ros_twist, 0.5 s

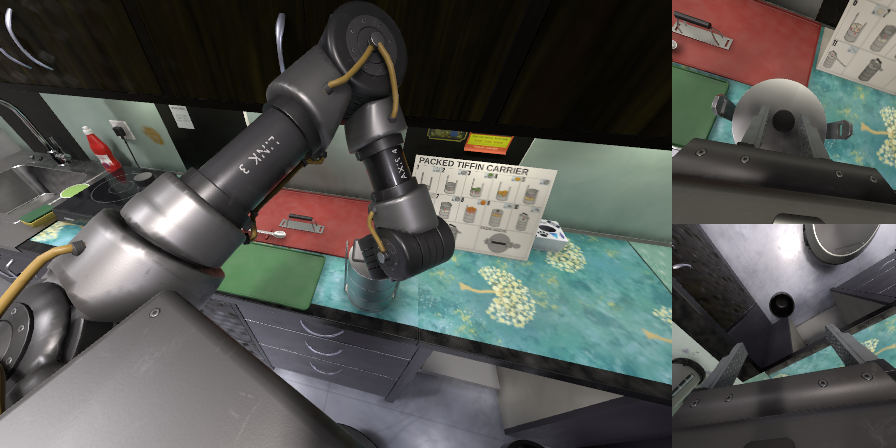R 355 -524 327, 0 0 -100, 0 100 0, 110. L 501 169 188, 59 26 -77, 41 -91 0, 40. Base. Head 33 44. Camera 119 44 664, 61 39 -69, 54 -84 0

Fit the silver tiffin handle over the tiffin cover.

right_twist: {linear: {x: 0.000, y: 0.000, z: 0.000}, angular: {x: 0.00, y: 0.00, z: 0.00}}
right_gripper: {position: 0.110}
left_twist: {linear: {x: 0.048, y: 0.114, z: 0.045}, angular: {x: 0.00, y: 0.04, z: -0.55}}
left_gripper: {position: 0.040}
cmd_vel: {linear: {x: 0.000, y: 0.000}, angular: {z: 0.000}}
head: {pan: 0.00, tilt: 0.00}
